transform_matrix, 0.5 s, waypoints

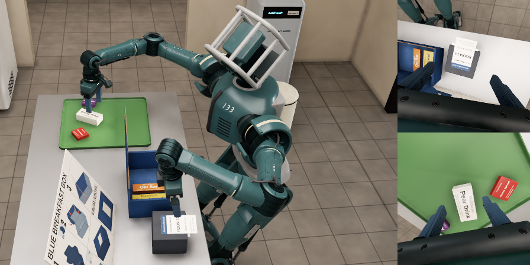R 503 -380 942, 0 1 -100, 64 77 1, 72. L 399 331 1085, -19 -13 -97, 26 95 -17, 110. Base. Camera 782 1298 2171, -32 -71 -63, -93 36 7
right matrix: -0.766 0.643 -0.004 0.503 0.643 0.766 0.010 -0.380 0.009 0.005 -1.000 0.942; gripper: 0.072
left matrix: -0.946 0.262 -0.190 0.399 0.289 0.949 -0.125 0.331 0.148 -0.174 -0.974 1.085; gripper: 0.110
base: 0.000 0.000 0.000

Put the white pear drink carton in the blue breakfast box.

right matrix: -0.749 0.663 0.006 0.524 0.663 0.749 0.002 -0.402 -0.003 0.006 -1.000 0.937
left matrix: -0.946 0.262 -0.191 0.399 0.289 0.949 -0.126 0.331 0.148 -0.174 -0.973 1.085
